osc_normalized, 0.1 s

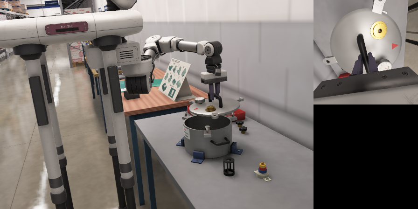R 590 -22 266, 1 0 -100, -100 1 -1, 16. Base. Camera -26 -1242 660, 25 92 -29, 95 -29 -9

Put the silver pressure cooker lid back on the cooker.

[-0.054, 0.047, -0.039, 0.000, 0.000, 0.000, 1.00, 0.000, 0.000, 0.000]
